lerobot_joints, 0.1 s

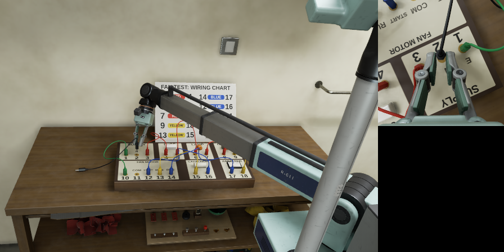R joints -35 90 221 221 32 -107 -116, 664 575 105, -54 24 -81, 41 91 0, 14. Torso joints 647. Base. Camera -560 622 884, 85 -18 -49, -16 -98 9
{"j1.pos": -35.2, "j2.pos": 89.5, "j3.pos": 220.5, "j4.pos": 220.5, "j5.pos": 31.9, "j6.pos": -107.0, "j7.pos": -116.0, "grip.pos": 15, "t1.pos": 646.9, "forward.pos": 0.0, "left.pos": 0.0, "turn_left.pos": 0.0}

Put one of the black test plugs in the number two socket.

{"j1.pos": -35.2, "j2.pos": 89.3, "j3.pos": 221.6, "j4.pos": 221.6, "j5.pos": 31.9, "j6.pos": -106.8, "j7.pos": -116.1, "grip.pos": 0, "t1.pos": 646.8, "forward.pos": 0.0, "left.pos": 0.0, "turn_left.pos": 0.0}
